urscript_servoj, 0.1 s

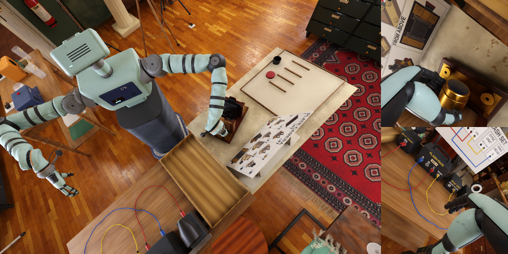R joints 43 105 -23 123 -111 68 -164, 460 -340 320, 0 0 -100, 98 17 0, 81, tips 13 -10 103, 18 89 104, 3 90 105. L joints 71 82 -84 100 109 -98 91, 409 417 105, -67 1 -74, -64 -51 57, 38, tips 13 -13 105, 20 -63 105, 5 -63 106. Torso joints 215. Base. Camera 788 295 1037, -45 -3 -89, 34 92 -20
servoj([0.7462, 1.8245, -0.4076, 2.1454, -1.9387, 1.1786, -2.8657]) # right
rq_move(0) # right
set_thumb([0.013, -0.010, 0.103]) # right
set_index([0.018, 0.089, 0.104]) # right
set_middle([0.003, 0.090, 0.105]) # right
servoj([1.2467, 1.4267, -1.4637, 1.7486, 1.8997, -1.7039, 1.5902]) # left
rq_move(136) # left
set_thumb([0.013, -0.013, 0.105]) # left
set_index([0.020, -0.063, 0.105]) # left
set_middle([0.005, -0.063, 0.106]) # left
set_torso([0.215])
set_base([0.000, 0.000, 0.0000])

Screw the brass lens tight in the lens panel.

servoj([1.2484, 1.4217, -1.4631, 1.7348, 1.9165, -1.7105, 1.5777]) # left
rq_move(182) # left
set_thumb([0.014, -0.038, 0.098]) # left
set_index([0.019, -0.051, 0.103]) # left
set_middle([0.005, -0.050, 0.102]) # left
set_base([0.000, 0.000, -0.0004])
